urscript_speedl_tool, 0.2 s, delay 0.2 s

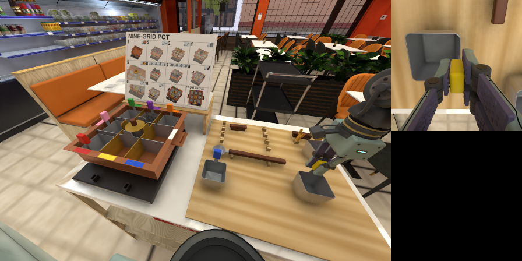R 366 338 224, 0 100 0, 24 0 97, 13. Base. Camera 1343, 0 65 76, 100 0 0

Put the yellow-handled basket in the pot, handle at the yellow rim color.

speedl(in_tool([0.031, -0.010, -0.103, 0.00, 0.00, -0.15]), a=5)
rq_move(255)
set_base([0.000, 0.000, 0.00])
